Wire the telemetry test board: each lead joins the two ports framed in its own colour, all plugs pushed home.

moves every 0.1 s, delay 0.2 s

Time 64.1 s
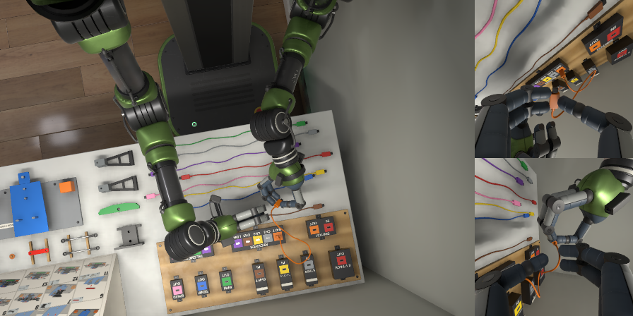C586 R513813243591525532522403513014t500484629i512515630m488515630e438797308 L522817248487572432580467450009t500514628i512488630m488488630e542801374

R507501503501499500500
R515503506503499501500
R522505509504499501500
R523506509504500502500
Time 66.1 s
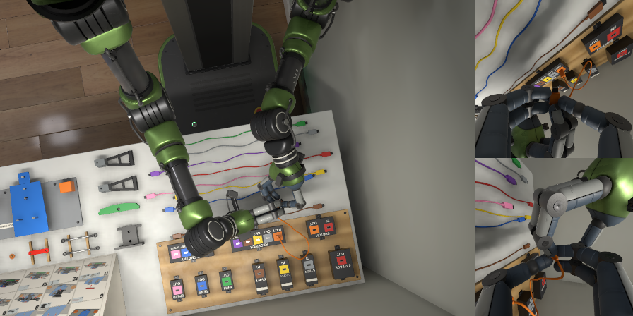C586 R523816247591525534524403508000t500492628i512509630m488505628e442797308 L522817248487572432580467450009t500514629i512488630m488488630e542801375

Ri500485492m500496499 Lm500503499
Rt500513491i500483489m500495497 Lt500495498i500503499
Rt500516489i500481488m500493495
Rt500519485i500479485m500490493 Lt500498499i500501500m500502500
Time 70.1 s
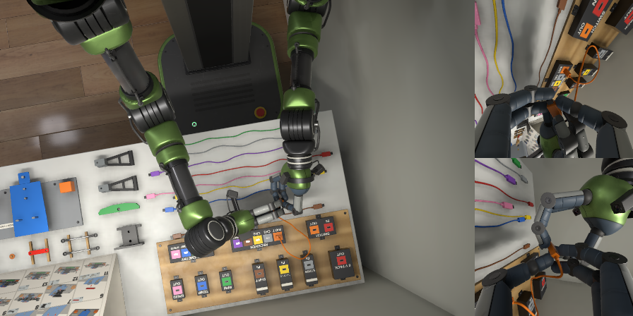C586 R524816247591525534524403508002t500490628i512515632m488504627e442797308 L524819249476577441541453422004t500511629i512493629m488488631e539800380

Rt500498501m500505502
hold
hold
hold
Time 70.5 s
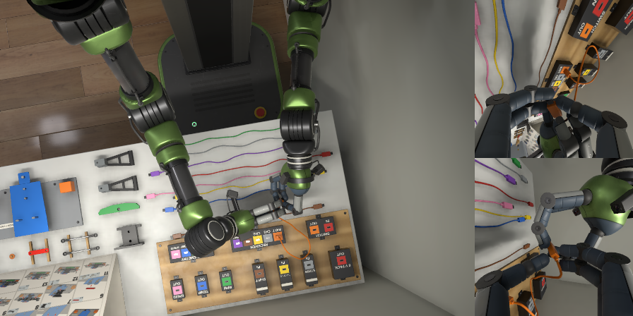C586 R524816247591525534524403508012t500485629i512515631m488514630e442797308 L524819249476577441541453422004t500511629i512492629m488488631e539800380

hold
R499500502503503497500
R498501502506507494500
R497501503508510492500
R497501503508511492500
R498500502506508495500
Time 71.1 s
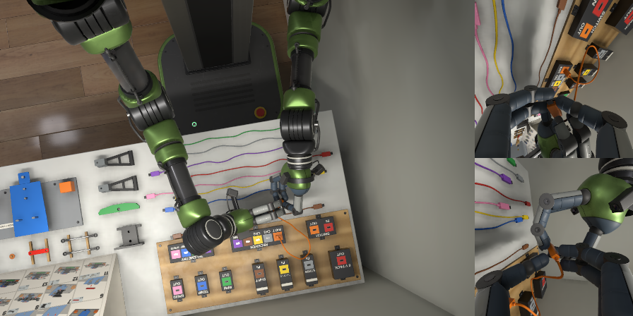C586 R523816247593521531521402503012t500485630i512514631m488514630e441797309 L524819248476577441541453422004t500511629i512492629m488488631e539800380

hold
hold
Rt500505500i500496500m500496500
Ri500495500m500495500 Li500501499
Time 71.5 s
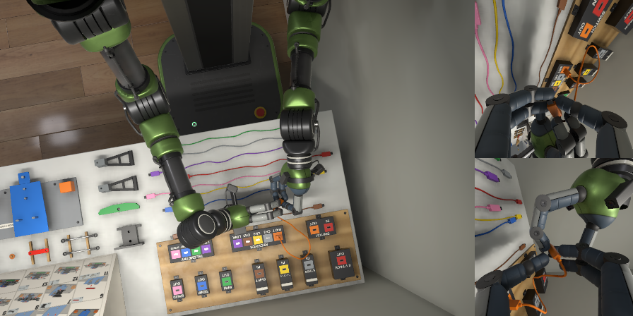C586 R523816247596514523515401495012t500485630i512514631m488514630e439799313 L524819249476577441541453422004t500511629i512492629m488488631e539800380

Rt500505500i500495500
Rt500505500i500495500m500495500
Rt500505500i500498500m500495500 Lt500498499i500499501
Rt500500499i500500499m500495500
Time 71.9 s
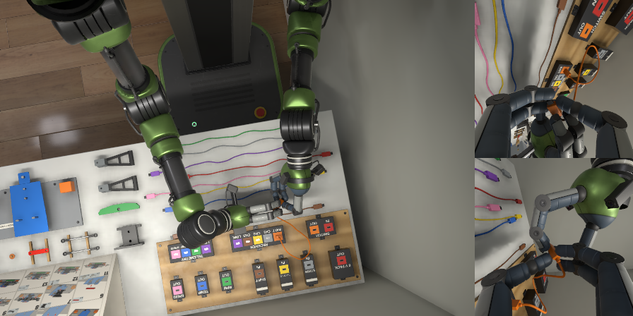C586 R523816247596514523515401495003t500490630i512510631m488510630e439799313 L524819248476577441541453422003t500511629i512493628m488488631e539800380

Rt500505496i500495497m500497498
Rt500514488i500487492m500491493
Rt500519484i500483490m500488491 Lt500499500
Rt500517486m500490493
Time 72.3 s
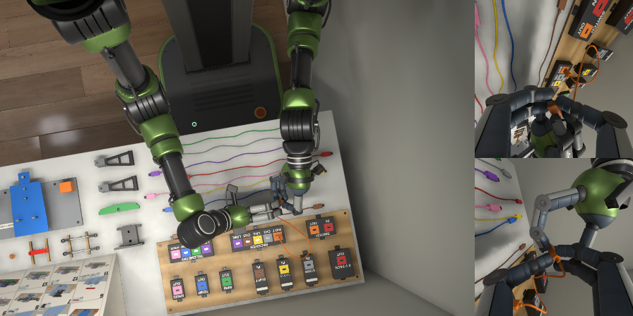C586 R523816247596514523515401495000t500491630i512510631m488506630e439799313 L524819249476577441541453422004t500511629i512492629m488488631e539800380

Rt500515489i500482488 Lm500504498
Ri500480486m500493496 Lt500498499
Li500499501
Rt500515490i500479485 Lm500503499
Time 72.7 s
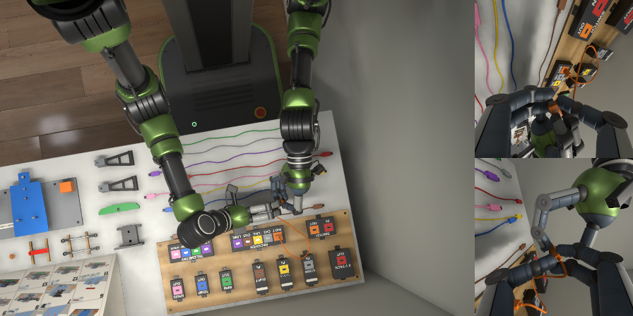C586 R523816247596514523515401495000t500495626i512511632m488500626e439799313 L524819249476577441541453422004t500512630i512492629m488488630e539800380

Rm500492495
Rt500516489i500478484
Ri500477483
Rt500518485i500478486m500491494 Lm500504499
Rt500519484i500478485 Lt500497498i500501499m500504498
Lt500496498
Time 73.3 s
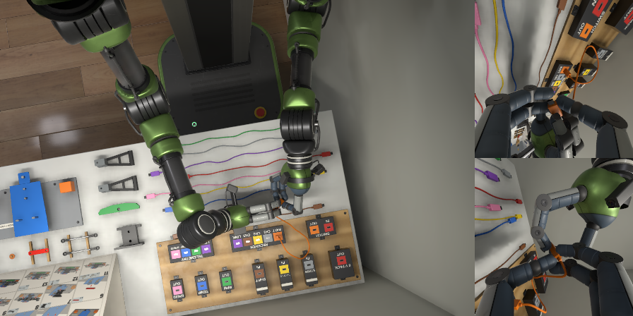C586 R523816247596514524515401495000t500495626i512511632m488499626e439799313 L524819249476577441541453422005t500512630i512491630m488488630e539800380

Rt500520483i500476483m500490493 Lm500505498
Rt500520482i500475482m500489492 Lt500495497i500502499
Lt500494497m500506498
Rt500520482i500474481 Li500502499
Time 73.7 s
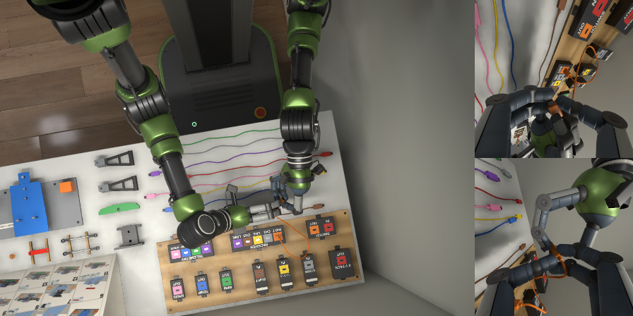C586 R523816247596514524515401495000t500496626i512512633m488499626e439799313 L524819249476577441541453422004t500511629i512492629m488488630e539800380

hold
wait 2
Lt500496498
Li500499500m500505498
hold
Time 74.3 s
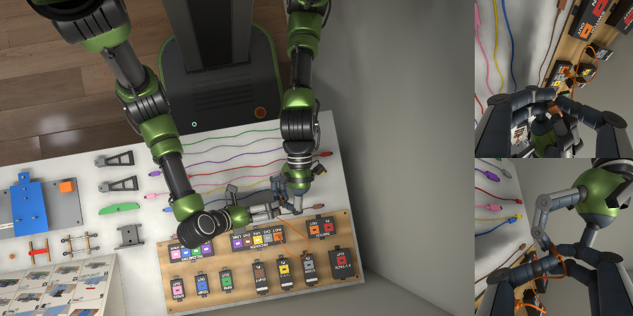C586 R523816247596514524515401495000t500497625i512512633m488498625e439799313 L524819249476577441541453422002t500510629i512494628m488488630e539800380

Lt500497498
Lt500496498m500506498
Li500501500
Lt500495498
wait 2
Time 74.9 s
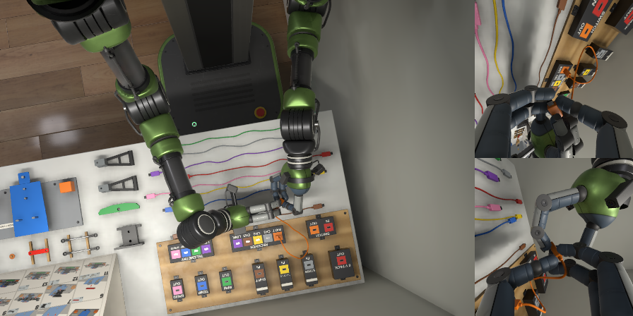C586 R523816247596514524515401495000t500497625i512512633m488498625e439799313 L524819249476577441541453422003t500511629i512493628m488488630e539800380

Lt500497498
Lt500498499i500499500
Li500499501m500504498
Lt500500501i500498501
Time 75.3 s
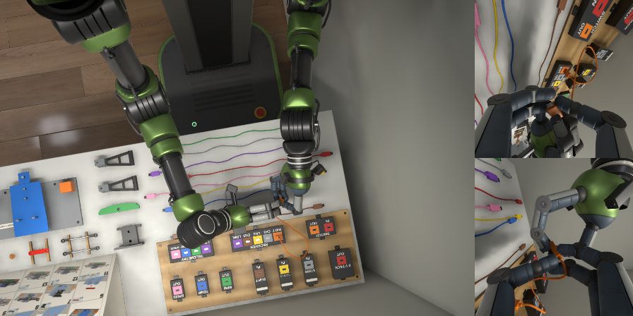C586 R523816247596514524515401495000t500497625i512513633m488498625e439799313 L524820248476577441541453422001t500509628i512494628m488489631e539800380

Lt500499499m500501499
Lt500499499i500498501
Lt500499499
hold
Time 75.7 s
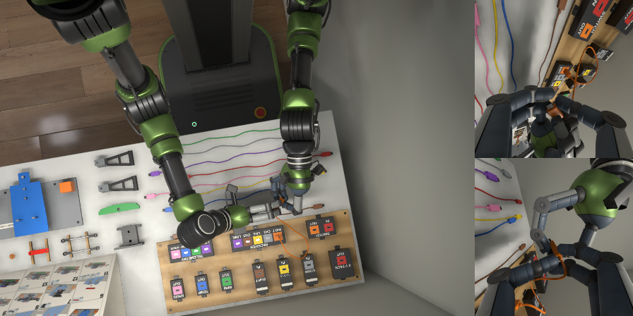C586 R523816247596514524515401495000t500497625i512513634m488498625e439799313 L524820248476577441541453422002t500510629i512492629m488490631e539800380

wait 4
Lt500498499m500502499
hold
hold
hold
Lt500499499
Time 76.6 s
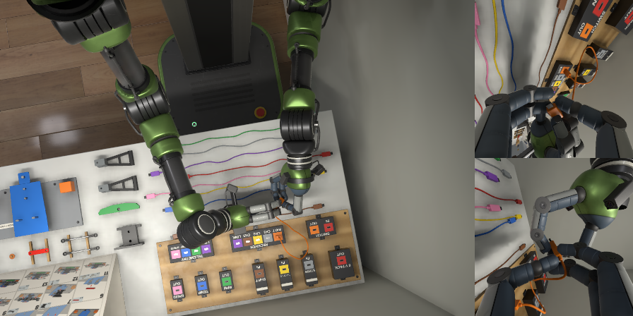C586 R523816247596514524515401495000t500498625i512513634m488498625e439799313 L524820248476577441541453422002t500510629i512491630m488490631e539800380

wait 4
Lt500498499
hold
hold
hold
